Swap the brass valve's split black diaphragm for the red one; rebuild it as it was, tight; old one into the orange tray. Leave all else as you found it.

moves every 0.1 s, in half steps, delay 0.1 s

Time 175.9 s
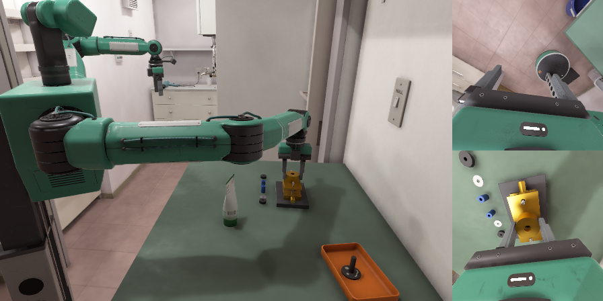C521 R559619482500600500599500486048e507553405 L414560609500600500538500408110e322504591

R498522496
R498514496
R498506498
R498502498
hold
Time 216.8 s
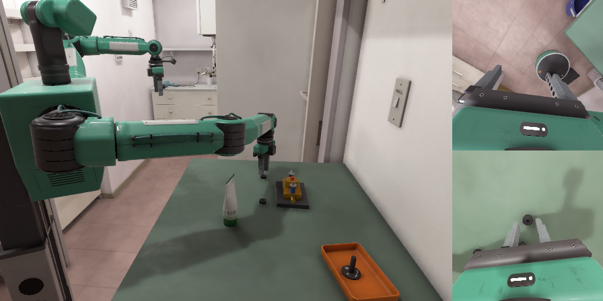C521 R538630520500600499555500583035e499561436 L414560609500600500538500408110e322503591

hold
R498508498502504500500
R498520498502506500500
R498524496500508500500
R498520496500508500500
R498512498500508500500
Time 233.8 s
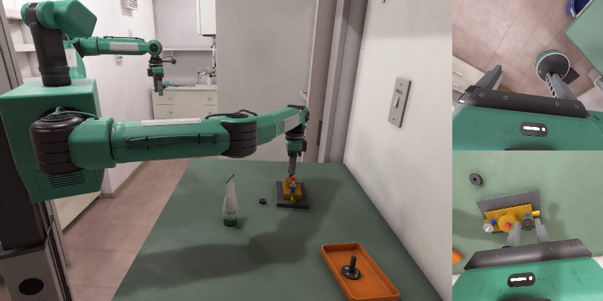C521 R561617494501600500513500599031e505555418 L414560609500600500538500408110e322504590

hold
hold
hold
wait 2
R498498496500546500500
R498498496500590500500e499494514
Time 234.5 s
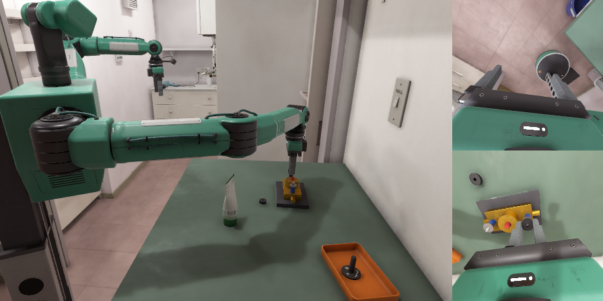C521 R561617494500600500513500599023e505555418 L414560609500600500538500408110e322504590

R498498496500606500500
R498498498500606500500
R498498498500606500500
R498498498500606500500
R498498498500606498500
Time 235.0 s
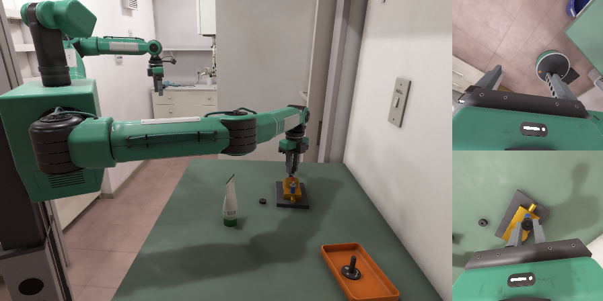C521 R561617493500600500592500539023e505554419 L414560609500600500538500408110e322504590

R498498498500608498500
R498498498500608498500
R500498498500608498500
R500498498500606498500
R500498498500606498500
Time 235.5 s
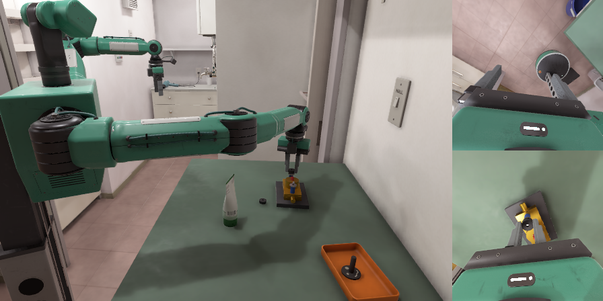C521 R561617493499600500582501442023e505554419 L414560609500600500538500408110e322504590

R500498496498608498500
R500498496498608498500
R500498496498606498500
R500498496498606498500
R500498496498608498500
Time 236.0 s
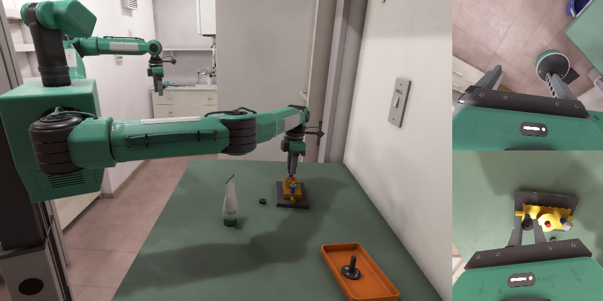C521 R561617494499600501494500400023e505553419 L414560609500600500538500408110e322504591

R500498496498606498500
R500498496498608498500
R500498496498608498500
R500498496498606498500
R500498496500606500500
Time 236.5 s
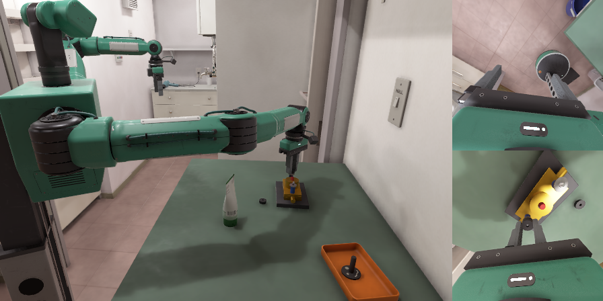C521 R561617494500600501412500452023e505553419 L414560609500600500538500408110e322504590

R500498496500608500500
R500498496498602500500
R498498496498568500500
R498498496500530498510
R498498496500510500509
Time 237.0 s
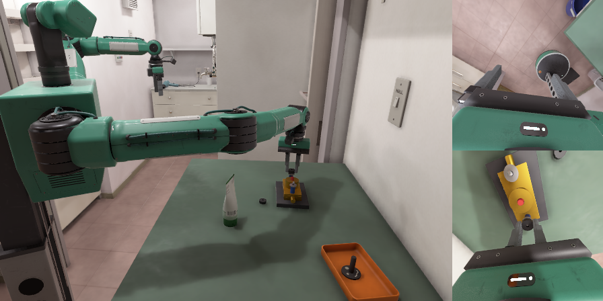C521 R561617494500600501404499528023e505553419 L414560609500600500538500408110e322504590

hold
R496498496498500500500
R498498496500492498500
R498498498500456500500
R498498496500416500500
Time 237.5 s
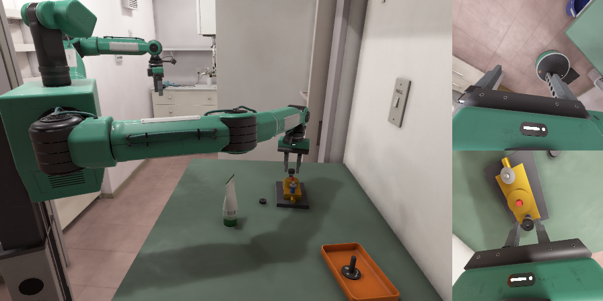C521 R561617494500600500405500531032e505553419 L414560609500600500538500408110e322504590

R498498498500396500500
R498498496500392500500
R496498498500392500500
R498498496500394500500
R498498496500392502500e497498512
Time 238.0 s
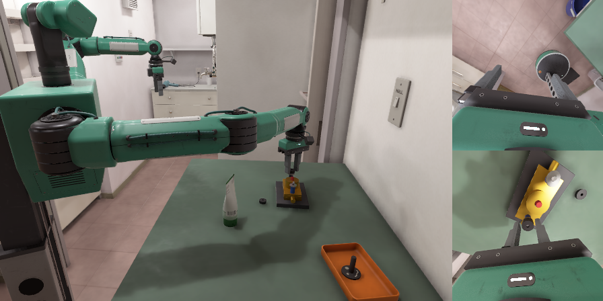C521 R561617494500600500418500443032e505553419 L414560609500600500538500408110e322504590

R498498498500392502500
R498498498500392500500
R498500496500392500500
R498498496500394500500
R498498496500394500500
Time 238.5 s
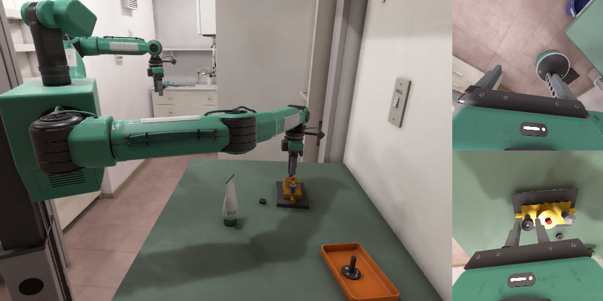C521 R562617494500600499516499401032e505553419 L414560609500600500538500408110e322504591

R498498496502392500500
R498498498502392502500
R498498498500392502500
R496498498500392500500
R496496496500394500500
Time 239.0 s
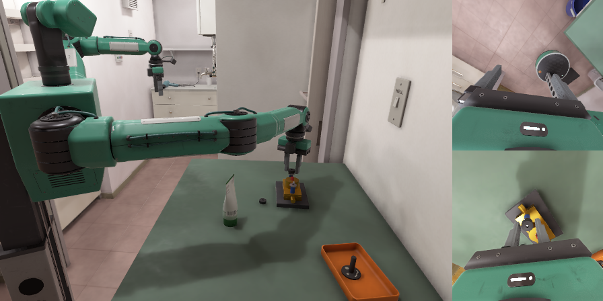C521 R562617494500600500588500452032e505554420 L414560609500600500538500408110e322504591

R498496496500394500500
R498498496500392500500
R498500496500390500500
R498498498500392502500
R498498498500394502500
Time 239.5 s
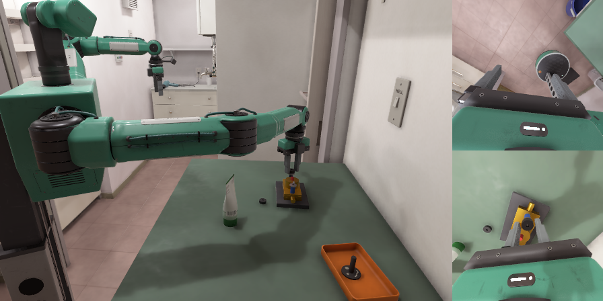C521 R561617493501600500587500550032e505554419 L414560609500600500538500408110e322504591

R498498498500394500500
R498498496500400500500
R498496496500438500500
hold
hold
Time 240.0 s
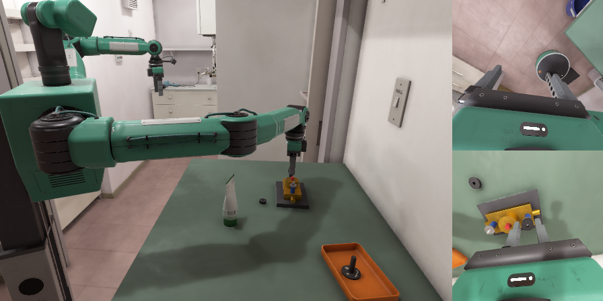C521 R562617493501600500517500598032e505554419 L414560609500600500538500408110e322504591

R496498498500500500468
hold
hold
hold
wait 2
R498498496502546500500
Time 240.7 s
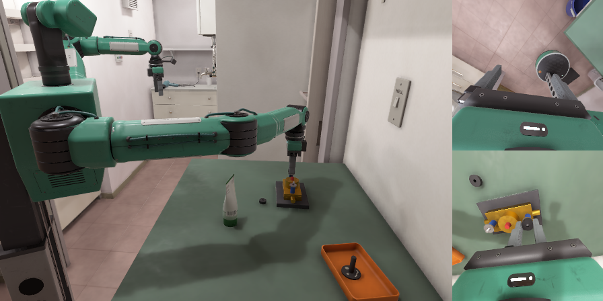C521 R561617494501600500516500599024e505554419 L414560609500600500538500408110e322504591

R498498496502590500500
R498498496502604500500
R498498498502606500500
R498498498500606498500
R498498498500606498500
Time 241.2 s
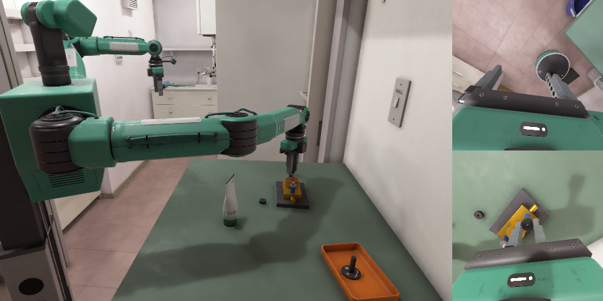C521 R561617493500600500578500563024e505554419 L414560609500600500538500408110e322504591

R498498498500606498500
R498498496500606498500
R500498496500606498500e497494508
R500498496500606498500
R500498496500606498500
